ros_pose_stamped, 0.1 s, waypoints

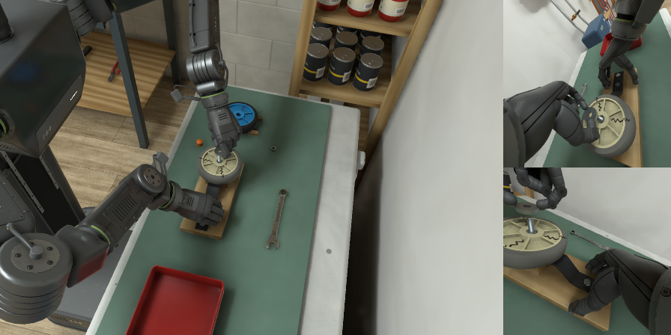R 455 -53 47, 1 37 -93, 100 -1 1, 65, tips 12 0 104, 17 78 106, 3 78 105, -11 79 102, -24 80 90. L 469 60 125, 3 -4 -100, -64 76 -5, 11, tips 15 -22 91, 15 -54 92, 5 -37 55, -8 -34 50, -18 -33 45. Base. Camera 636 -547 886, -9 60 -79, 98 21 5
right_pose: {position: {x: 0.4545, y: -0.0531, z: 0.0471}, orientation: {x: -0.696, y: -0.693, z: -0.137, w: 0.130}}
right_gripper: {position: 0.0650}
right_thumb: {thumb_x: 0.0125, thumb_y: 0.0004, thumb_z: 0.1045}
right_index: {index_x: 0.0174, index_y: 0.0783, index_z: 0.1056}
right_middle: {middle_x: 0.0030, middle_y: 0.0778, middle_z: 0.1049}
right_ring: {ring_x: -0.0106, ring_y: 0.0786, ring_z: 0.1020}
right_little: {little_x: -0.0236, little_y: 0.0797, little_z: 0.0900}
left_pose: {position: {x: 0.4691, y: 0.0598, z: 0.1246}, orientation: {x: -0.343, y: 0.939, z: -0.022, w: 0.006}}
left_gripper: {position: 0.0108}
left_thumb: {thumb_x: 0.0146, thumb_y: -0.0221, thumb_z: 0.0910}
left_index: {index_x: 0.0145, index_y: -0.0541, index_z: 0.0919}
left_middle: {middle_x: 0.0054, middle_y: -0.0370, middle_z: 0.0552}
left_ring: {ring_x: -0.0082, ring_y: -0.0337, ring_z: 0.0498}
left_little: {little_x: -0.0176, little_y: -0.0331, little_z: 0.0445}
base: {forward: 0.0000, left: 0.0000, turn_left: 0.000}

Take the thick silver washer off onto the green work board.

right_pose: {position: {x: 0.4534, y: -0.0532, z: 0.0412}, orientation: {x: -0.698, y: -0.691, z: -0.128, w: 0.138}}
right_gripper: {position: 0.0649}
right_thumb: {thumb_x: 0.0123, thumb_y: 0.0004, thumb_z: 0.1045}
right_index: {index_x: 0.0174, index_y: 0.0773, index_z: 0.1058}
right_middle: {middle_x: 0.0030, middle_y: 0.0772, middle_z: 0.1051}
right_ring: {ring_x: -0.0126, ring_y: 0.0759, ring_z: 0.1034}
right_little: {little_x: -0.0236, little_y: 0.0802, little_z: 0.0897}
left_pose: {position: {x: 0.5244, y: 0.1216, z: 0.1245}, orientation: {x: -0.345, y: 0.938, z: -0.021, w: 0.006}}
left_gripper: {position: 0.0000}
left_thumb: {thumb_x: 0.0148, thumb_y: -0.0275, thumb_z: 0.0879}
left_index: {index_x: 0.0158, index_y: -0.0456, index_z: 0.0881}
left_middle: {middle_x: 0.0054, middle_y: -0.0369, middle_z: 0.0540}
left_ring: {ring_x: -0.0084, ring_y: -0.0337, ring_z: 0.0487}
left_little: {little_x: -0.0175, little_y: -0.0340, little_z: 0.0439}
base: {forward: 0.0002, left: -0.0005, turn_left: 0.001}
